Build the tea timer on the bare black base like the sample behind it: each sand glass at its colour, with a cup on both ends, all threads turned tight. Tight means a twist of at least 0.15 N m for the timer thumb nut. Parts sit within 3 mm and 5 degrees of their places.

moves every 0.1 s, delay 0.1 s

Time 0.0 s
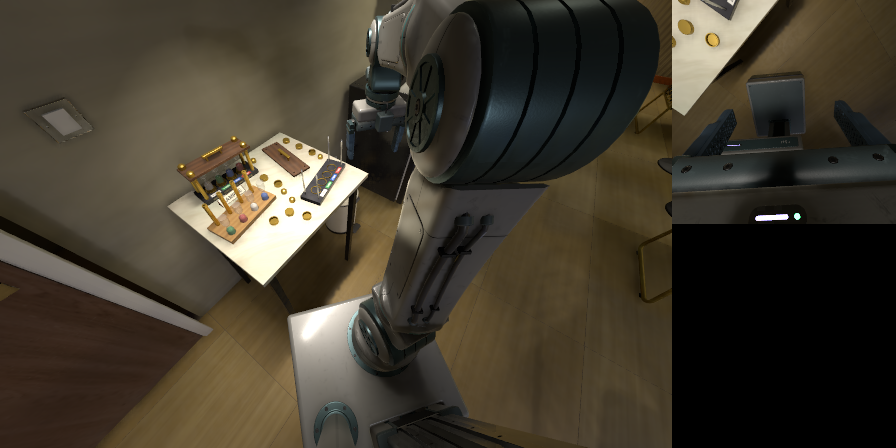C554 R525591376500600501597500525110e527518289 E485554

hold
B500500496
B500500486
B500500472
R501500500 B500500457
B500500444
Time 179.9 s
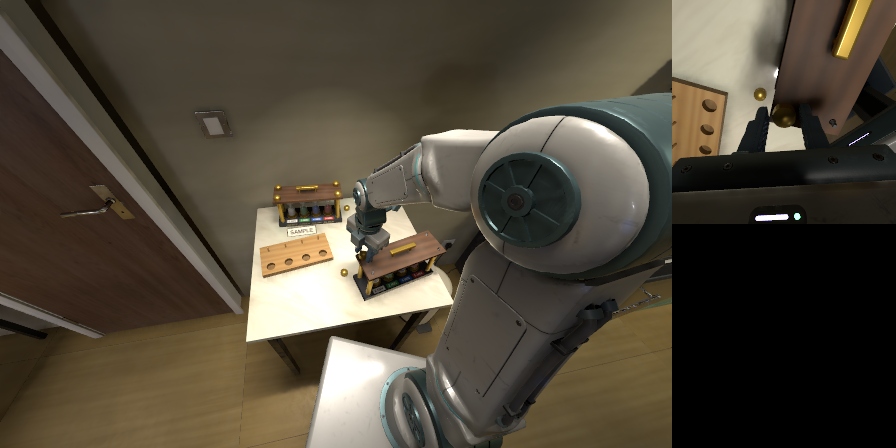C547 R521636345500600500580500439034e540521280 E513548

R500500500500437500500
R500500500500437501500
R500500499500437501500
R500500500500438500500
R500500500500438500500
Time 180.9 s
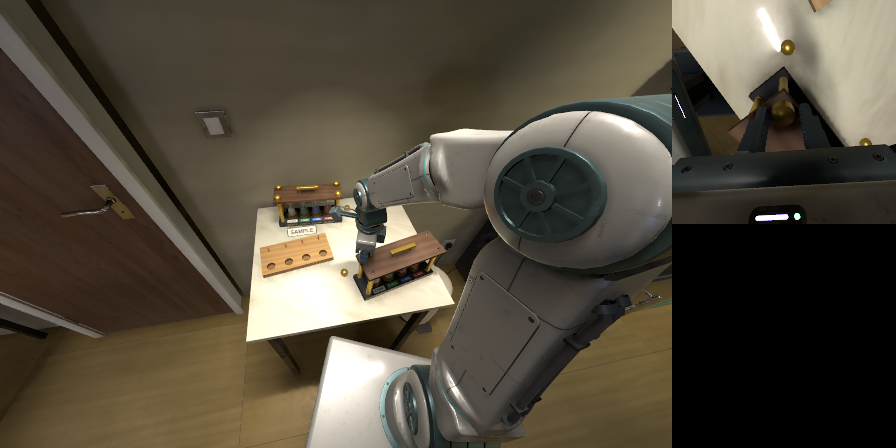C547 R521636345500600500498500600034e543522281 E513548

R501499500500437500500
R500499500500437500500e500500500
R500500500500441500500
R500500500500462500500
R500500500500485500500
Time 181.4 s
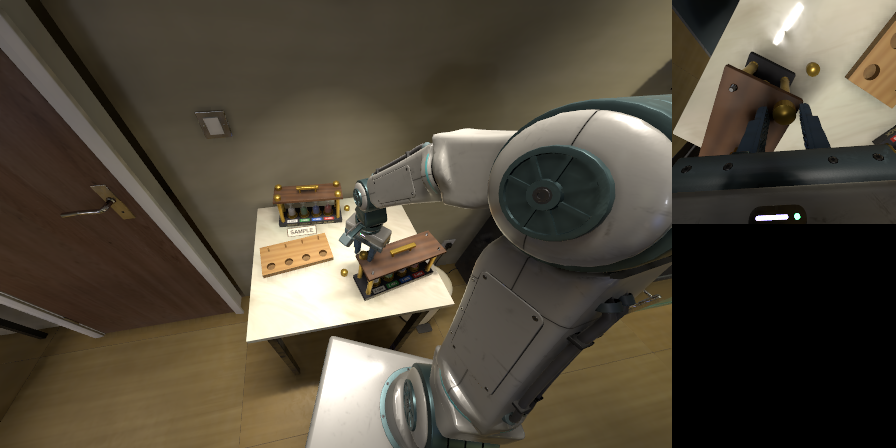C547 R521636345500600500415500553034e544522281 E513548

R500500500
hold
R500500500500504500485
R500500500500525500500
R500500500500548500500
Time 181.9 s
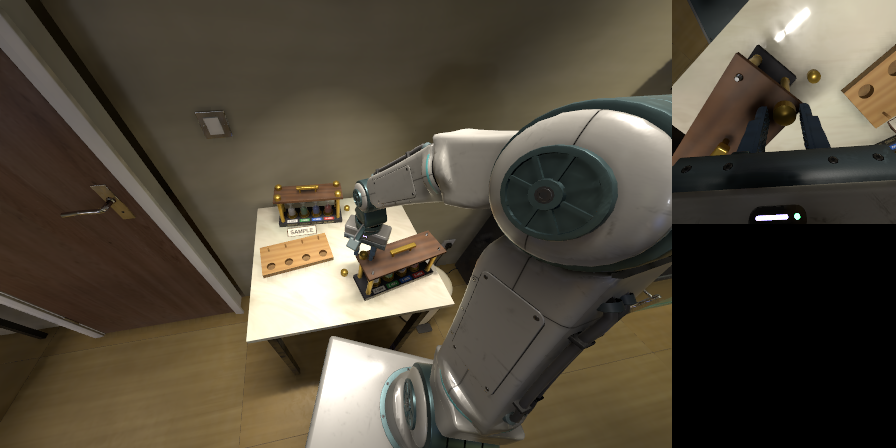C547 R521636345500600501411500546024e544522281 E513548

R501500499500561500500
R500500499500563500500
R500500500500563500492
R500500500500563500500
R500500500500563500500
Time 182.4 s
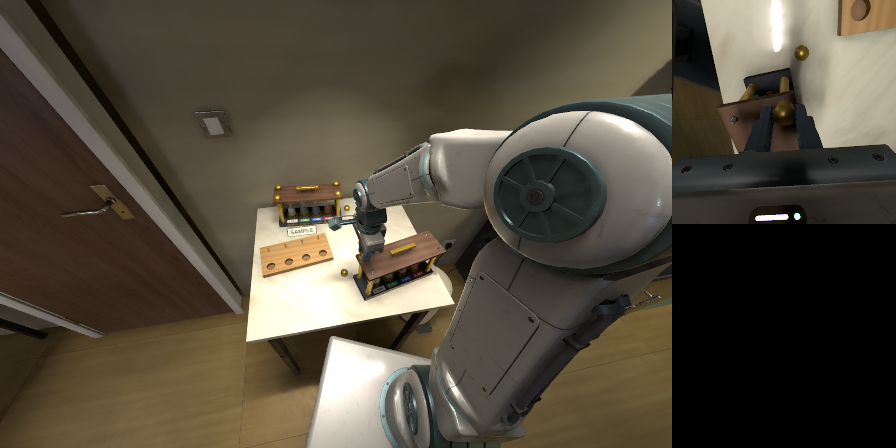C547 R521636345500600500497500600024e542521281 E513548

R500500501500563500500
R500500501500563500500
R500500501500563499500
R500500502500563499500
R501500502500563499500
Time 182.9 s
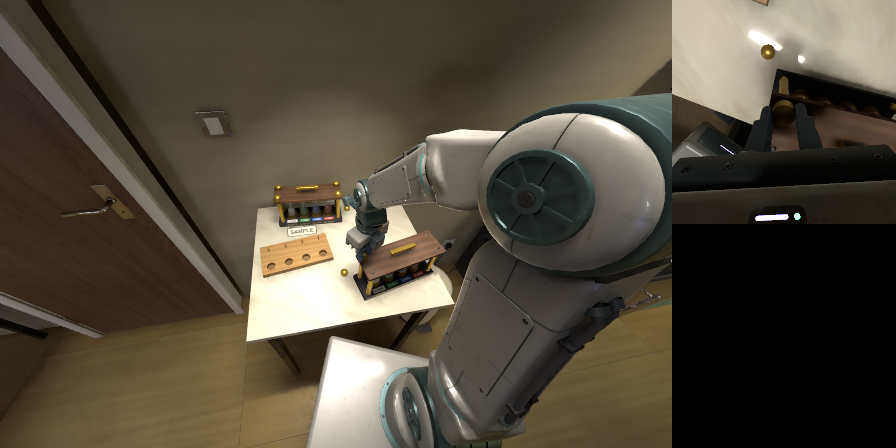C547 R521636345500600500589500546024e541521280 E513548

R501500502501563499500
R501500502501563499500
R501500502501563499500
R502500502501563499500
R502500502500563499500
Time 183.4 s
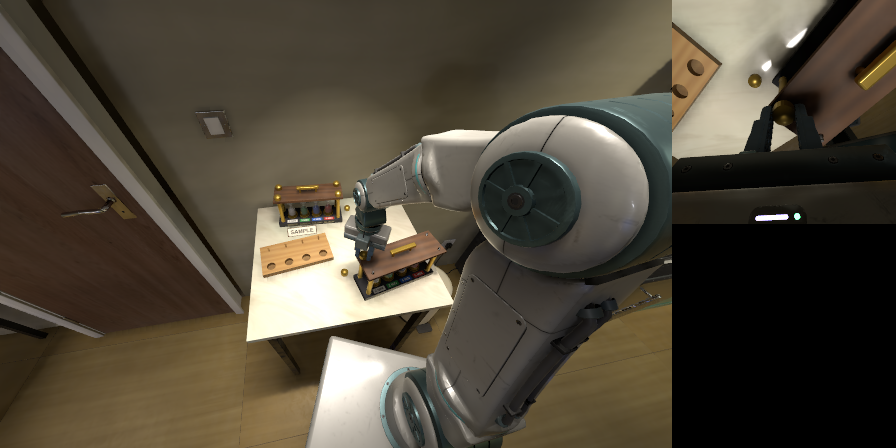C547 R521636345500600500580500440024e540521280 E513548

R502500502500563499500
R502500501500563499500
R503500501500563499500
R503500501500563499500
R503500500500559499500
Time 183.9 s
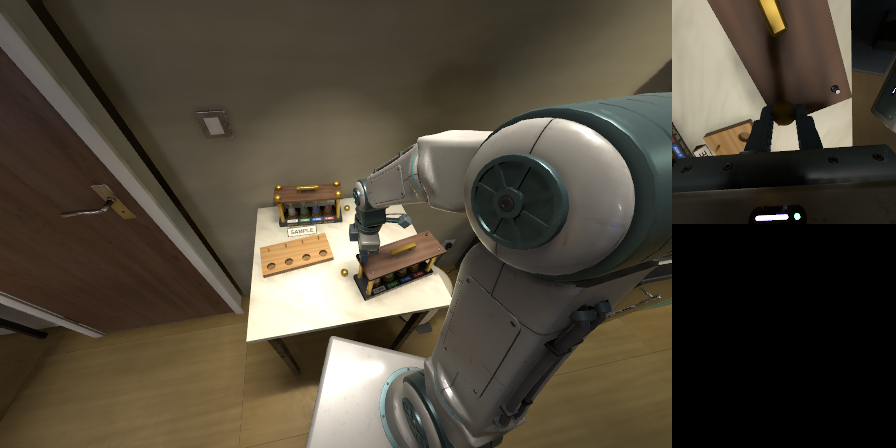C547 R521636345499600500492500400024e539521280 E513548

R503500500500539499500
R503500500500512499510
R503500500500479499509
R502500500500454499500
R500500500500442500500
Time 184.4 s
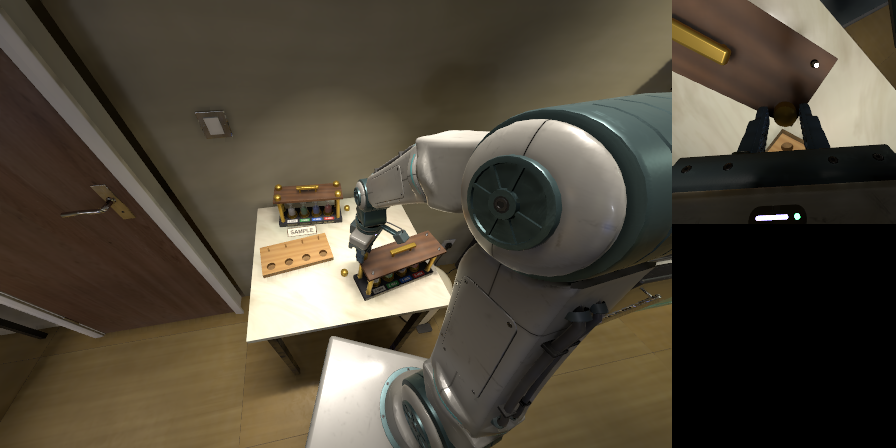C547 R521636345500600500458500409033e538521279 E513548

R500500500500440500500
R501500500500440500500
R500500500499440500500
R499500500499440500500
R500500500500440500500
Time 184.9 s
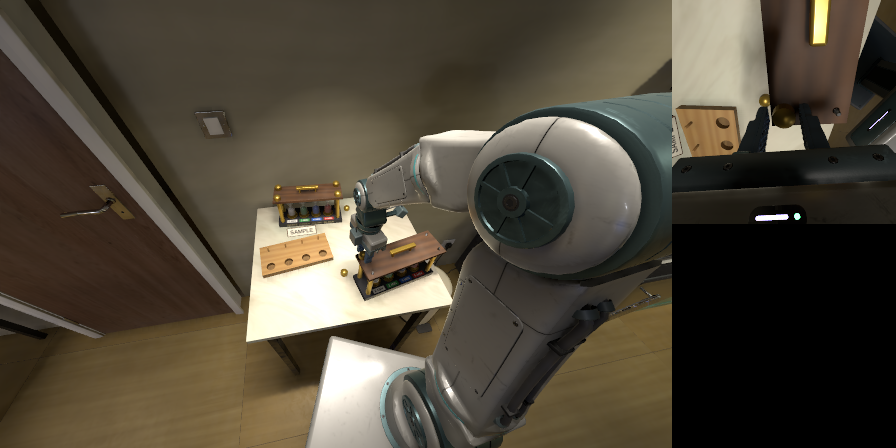C547 R521636345500600500559500419033e539522280 E513548

R501500500500440500500
R500500500500440500500
R500500500499440501500
R500500499499440501500
R500500500500440500500
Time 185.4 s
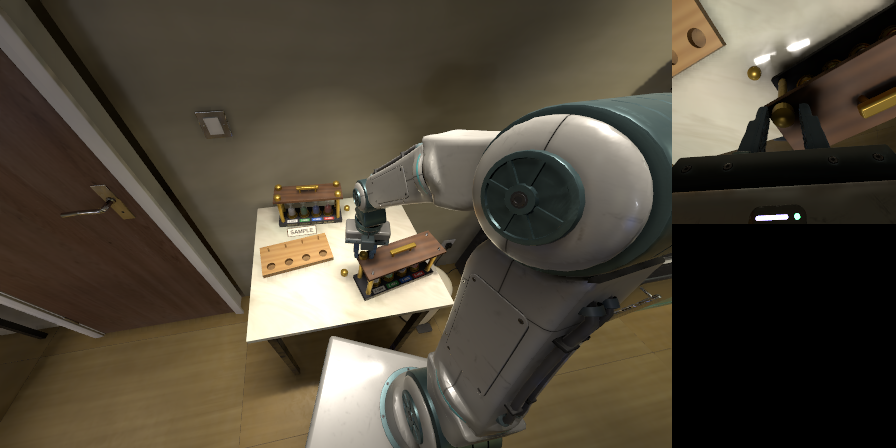C547 R521636345500600500599500513033e541521280 E513548

R500500500500440500500
R500500500500440500500
R500500500500440500500
R500500500500440500500
R500499500500440501500
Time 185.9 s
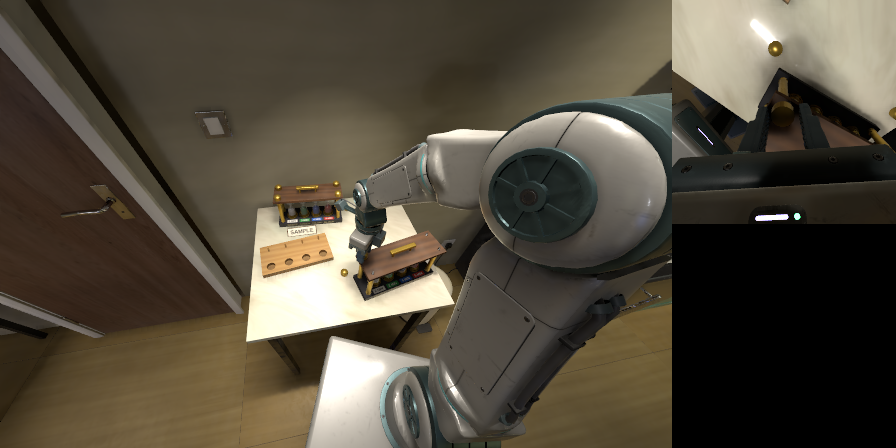C547 R521636345500600500546500589033e542522281 E513548

R501499500500440501500
R500500500500440500500
R500500500500440500500
R500500500500440500500
R501500500500440500500
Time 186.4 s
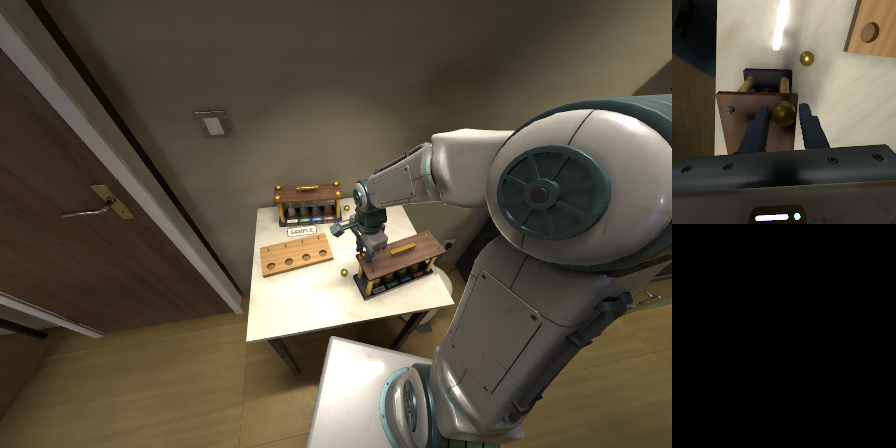C547 R521636345500600500444500583033e544522281 E513548

R500500500500444500500
R500500500500464500500
R500500500500486500500
hold
hold
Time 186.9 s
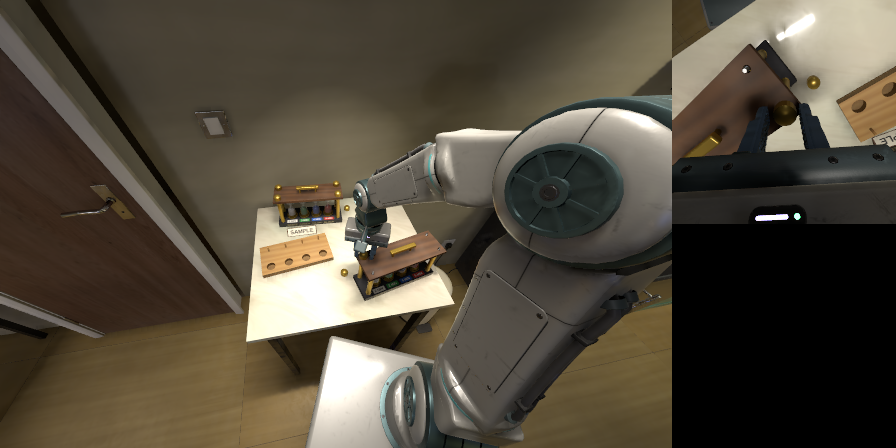C547 R521636345500600500403500522033e545522282 E513548

R500500500500523500485
R500499499500546500500
R500499499500557500500
R500499499500558500500
R500499499500559500493
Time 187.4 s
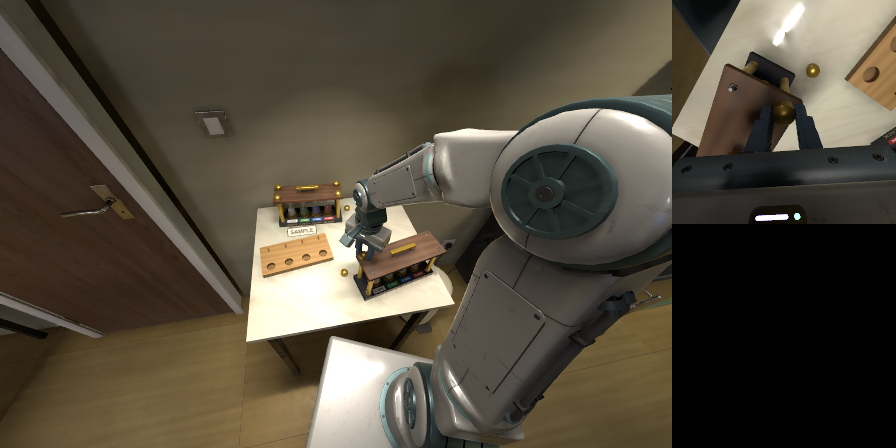C547 R521636345500600500426500567024e544522281 E513548

R500499500500559500500
R500499500500558500504
R500499500500558500500
R500499501500558499500
R500499501500559499500
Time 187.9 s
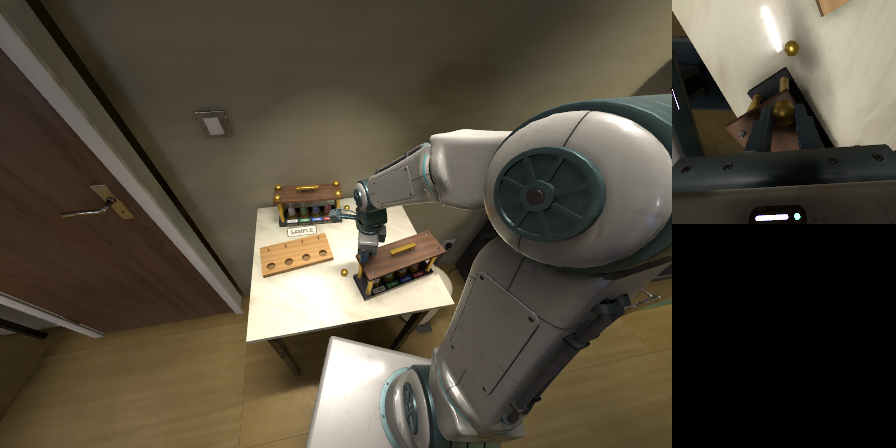C547 R521636345500600500531500595024e542521281 E513548

R500499501500559500500
R500500501501558500500
R500500502501558500500
R500500502501558499500
R501500502501559499500
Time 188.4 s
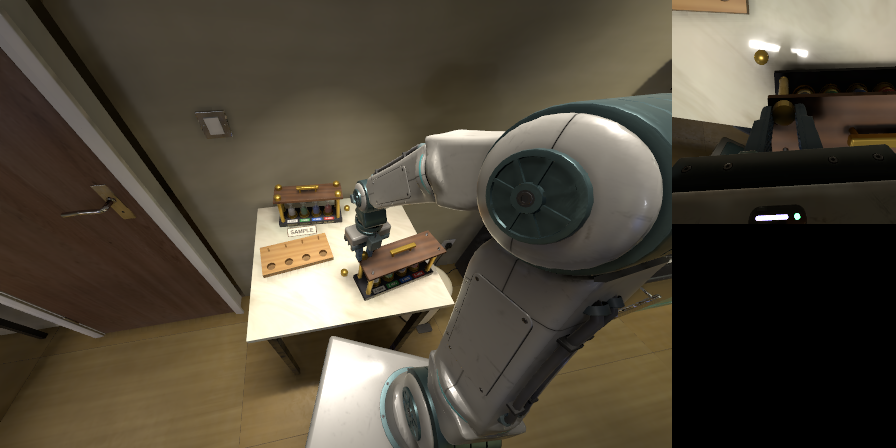C547 R521636345500600500598500522024e541521281 E513548

R501500502501559499500
R501500502501558500500
R501500502500558500500
R502500502500558500500
R502500501500558499500
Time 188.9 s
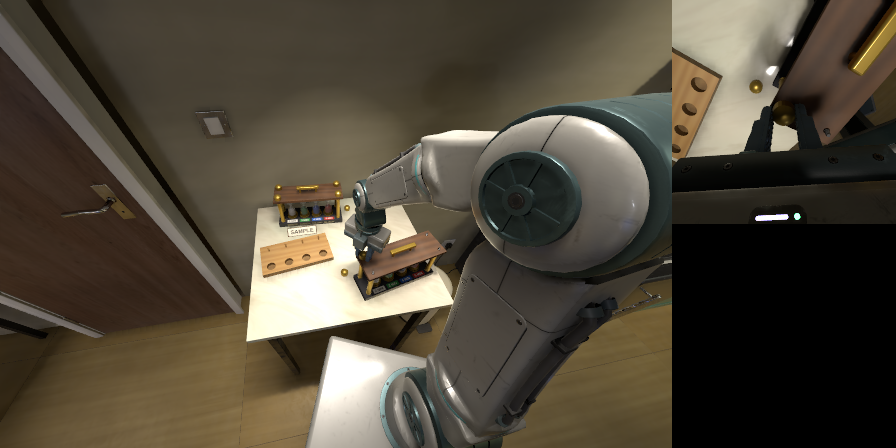C547 R521636345500600500568500427024e540521280 E513548

R502500501500552499500
R502500501500545499500
R502500501500538499500
R500500500500498500500
hold
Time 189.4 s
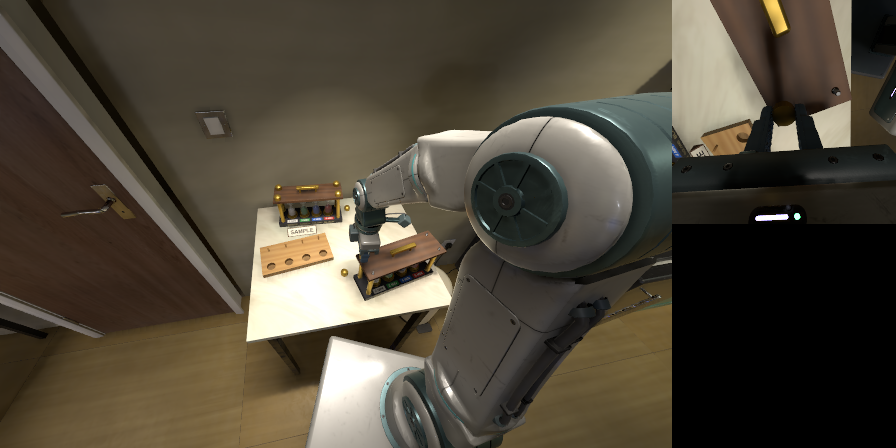C547 R521636345500600499497499400024e539522280 E513548

R500500500
hold
hold
R501500500500504500500
R501500500500508500500
R501500500500510500500
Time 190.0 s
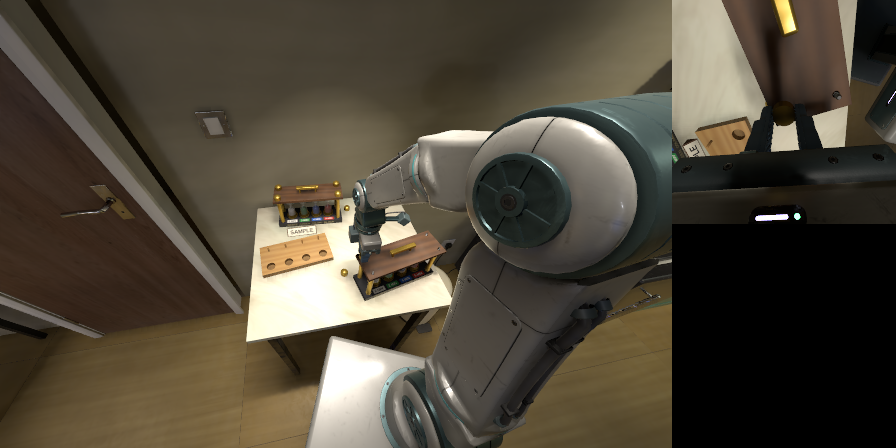C547 R521636345500600500510500401024e539521280 E513548

R500500500500509500500
R500500500499506500500
hold
hold
R500500500500501500511
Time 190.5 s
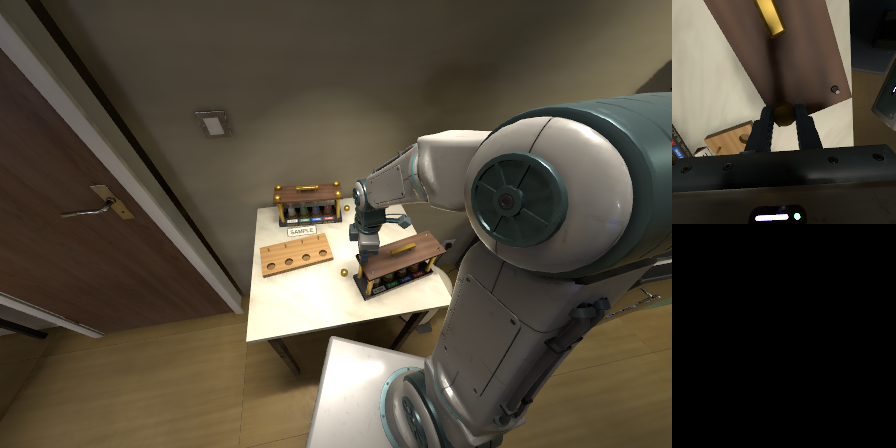C547 R521636345500600499501499400024e539522280 E513548

hold
hold
hold
R500498500
R500489500
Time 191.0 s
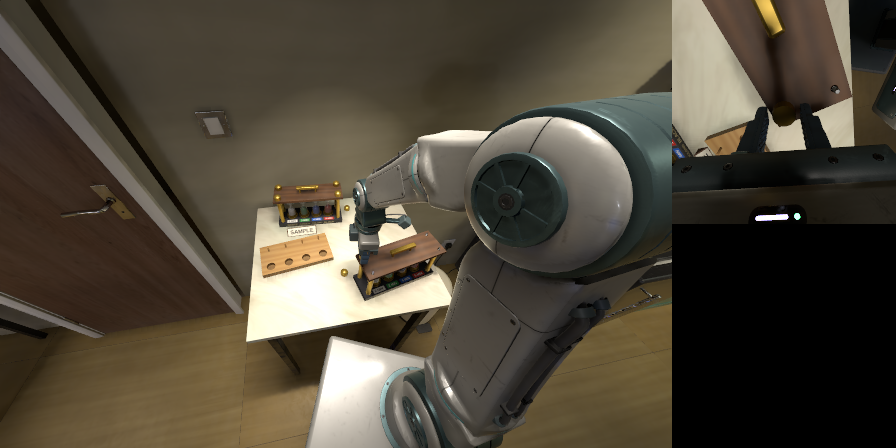C547 R521636345500600499500499400035e539522280 E513548

R501478501500499500500
R506467504500495500500
R513463509500489501500
R524471518500477502500
R533485524499466502503
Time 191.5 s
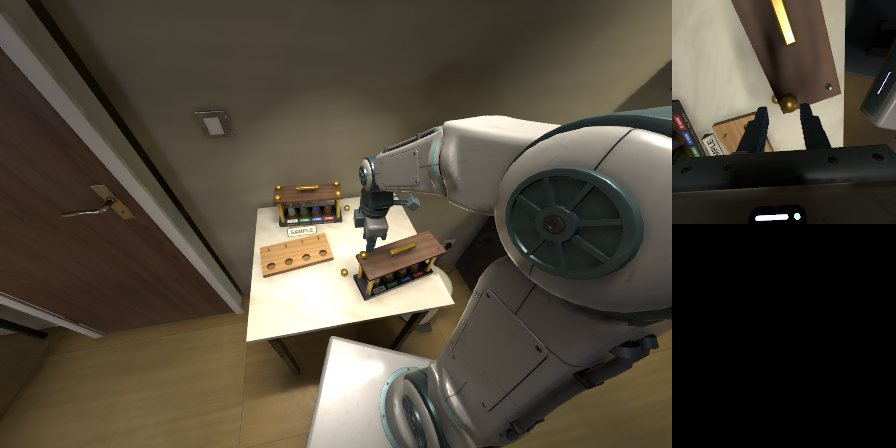C547 R524622348499600500511500401035e541520274 E513548

R536498526499461502500
R533505524499459502500
R531508521499459502500
R530509520498458501500
R529510520498458501500
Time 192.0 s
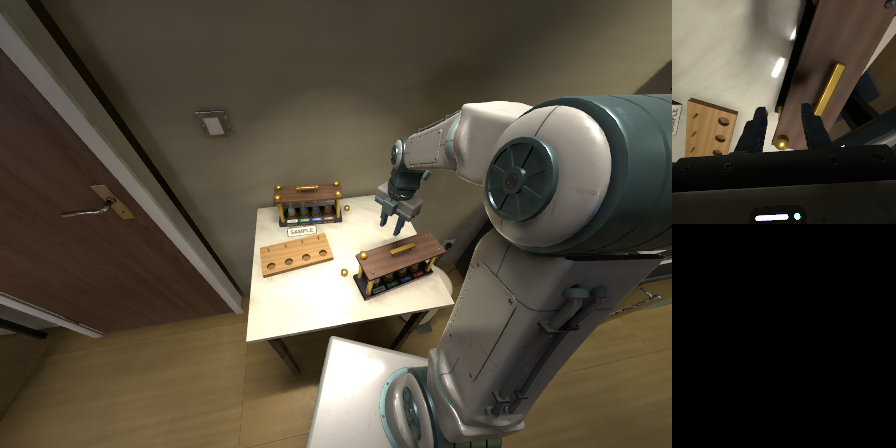C547 R543623361497600495578499437038e544523286 E513548

R529510520498459501500
R529510520498459501500
R530510520498459501500
R531514521498458501500
R533519522498459500500
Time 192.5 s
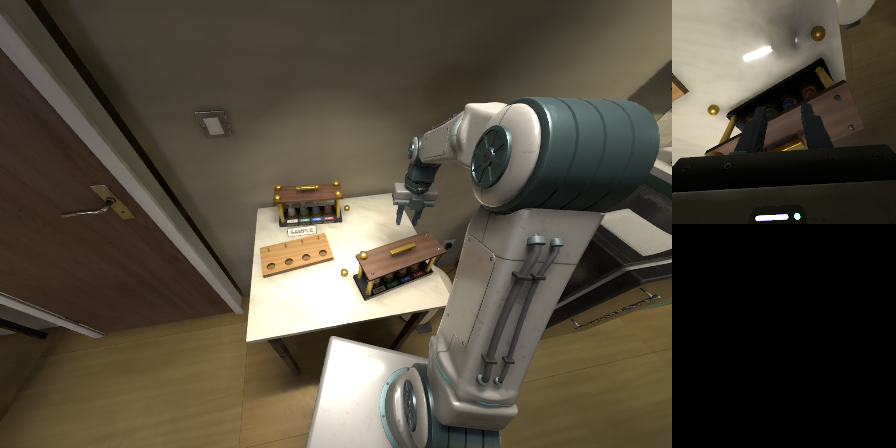C547 R556628370500600491600500499038e548527297 E513548

R533528523499462500500
R531537522499466499500
R525546517499474499500
R519551513499483499500
R511548508500491500500
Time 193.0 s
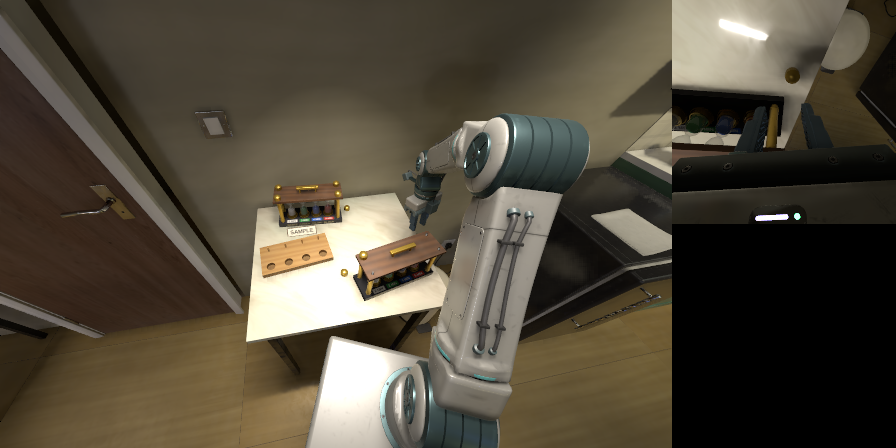C547 R572649381507599489583500556038e558540316 E513548

R505542504501496500500
R502531501501498500500
R501520500
R500509500
R500503499
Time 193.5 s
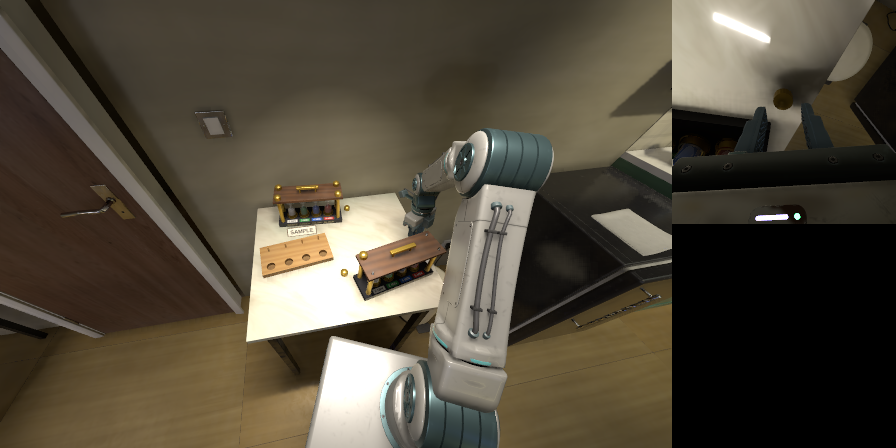C547 R574663382507599490580500560038e560546323 E513548

hold
hold
R500505500
R500511500
R500516500
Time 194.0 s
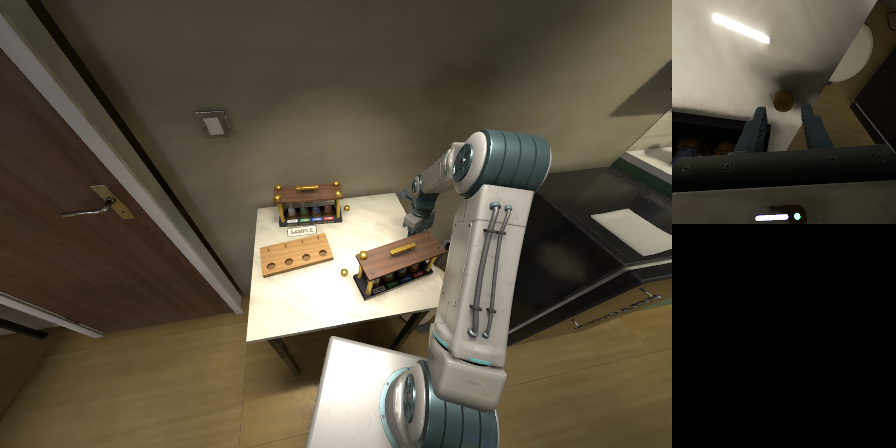C547 R574665382507599491580500559038e561547323 E513548

R500516500
R500512500
R500506500
hold
R500501499
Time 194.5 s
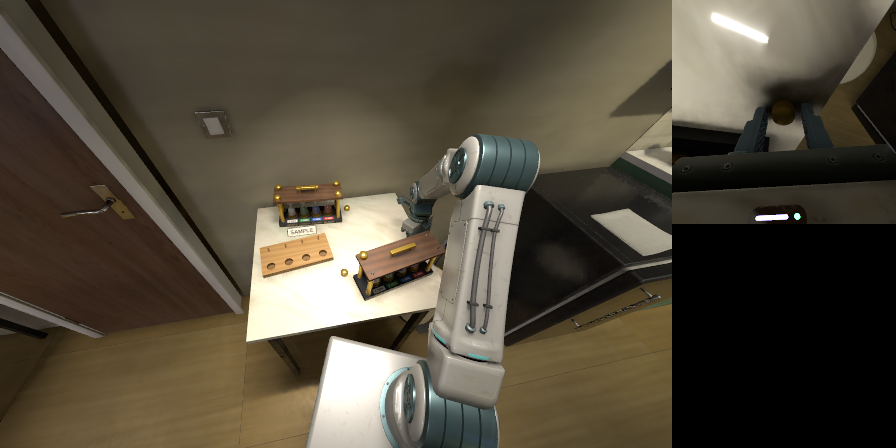C547 R574670382507599490580500559038e561550326 E513548

R500500499500500500483
R500500500
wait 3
R500500500500500500496
hold
hold
R500490500
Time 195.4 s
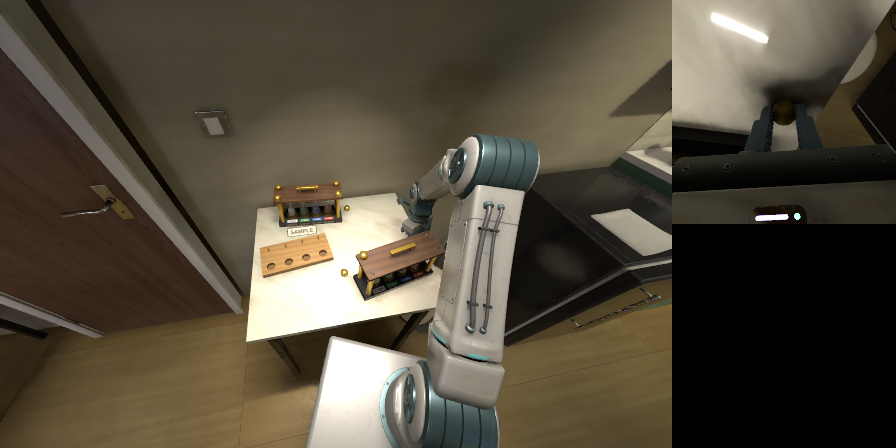C547 R574671382507599490580500559024e561550326 E513548

R500479500
R501466500
R501458500500499500500
R500452500500493500500
R500451500500486500500
